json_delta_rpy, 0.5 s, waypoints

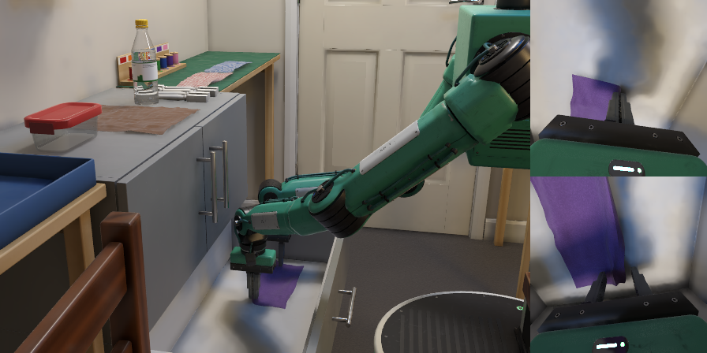R 602 -227 330, -1 0 -100, 100 0 -1, 46. L 605 -30 331, -1 0 -100, 100 1 -1, 2. Base. Camera 258 1330 1127, 21 -92 -32, -97 -23 0

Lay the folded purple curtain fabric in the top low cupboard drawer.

{"right": {"position": {"x": 14.5, "y": -0.7, "z": 4.0}, "rotation": {"roll": -0.3, "pitch": -0.5, "yaw": 0.3}, "grip": 0.47}, "left": {"position": {"x": -0.7, "y": -0.4, "z": -0.7}, "rotation": {"roll": 0.2, "pitch": -0.1, "yaw": 0.3}, "grip": 0.00}}
